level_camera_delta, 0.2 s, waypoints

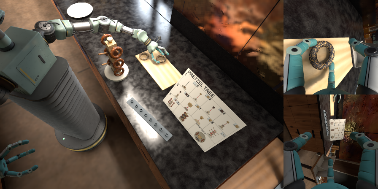R -480 721 113, 80 30 51, 50 -81 -30, 112, tips 0 -64 147, 56 32 147, -56 31 147. L 173 934 881, 73 57 -37, 52 -82 -25, 92, tips 0 60 147, 46 -22 147, -46 -22 147. Base. Camera 1888, 1 87 50, 100 -1 0

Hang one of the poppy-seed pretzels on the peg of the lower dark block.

R500500500500500500499t500500500i501500500m499500500 L499485501500500500485t500500500i483502499m517503498 B500500500
